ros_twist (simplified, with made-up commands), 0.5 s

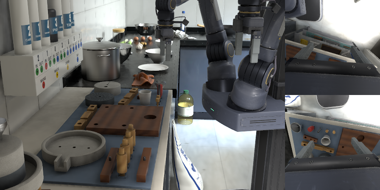R 375 -32 248, 0 0 -100, 0 100 0, 110. L 214 437 337, 0 0 -100, 0 100 0, 110. Base. Camera 702 1514 565, -14 -94 -30, -99 15 0

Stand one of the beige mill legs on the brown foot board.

right_twist: {linear: {x: 0.000, y: 0.002, z: 0.000}, angular: {x: 0.00, y: 0.00, z: 0.00}}
right_gripper: {position: 0.110}
left_twist: {linear: {x: 0.000, y: 0.002, z: -0.001}, angular: {x: 0.00, y: 0.00, z: 0.00}}
left_gripper: {position: 0.110}
cmd_vel: {linear: {x: 0.052, y: 0.170}, angular: {z: -0.034}}
